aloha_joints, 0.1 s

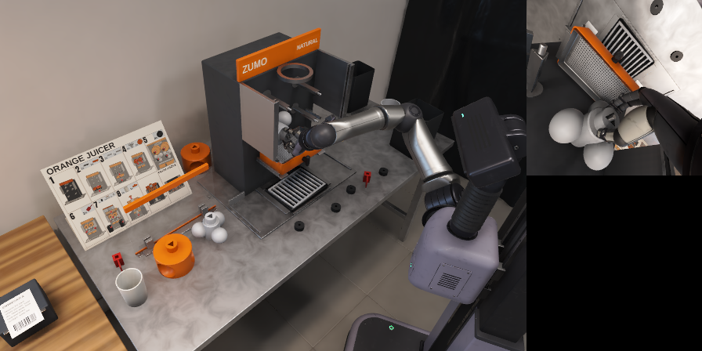R joints 132 46 65 102 70 83 82, 585 -231 1017, 86 -50 -7, -7 2 -100, 28, tips 12 15 104, 21 56 106, 5 56 105, -8 37 47. Torso joints 604. Base. Camera 267 736 1775, 28 -68 -68, -92 -38 0
[2.302, 0.796, 1.127, 1.780, 1.223, 1.456, 1.435, 0.35, 0.012, 0.015, 0.104, 0.021, 0.056, 0.106, 0.005, 0.056, 0.105, -0.008, 0.037, 0.047, 0.604, 0.000, 0.000, 0.000]

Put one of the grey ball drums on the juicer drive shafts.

[2.294, 0.792, 1.122, 1.752, 1.213, 1.437, 1.418, 0.17, 0.014, 0.045, 0.095, 0.018, 0.040, 0.100, 0.005, 0.043, 0.101, -0.008, 0.036, 0.047, 0.604, 0.000, 0.000, 0.000]
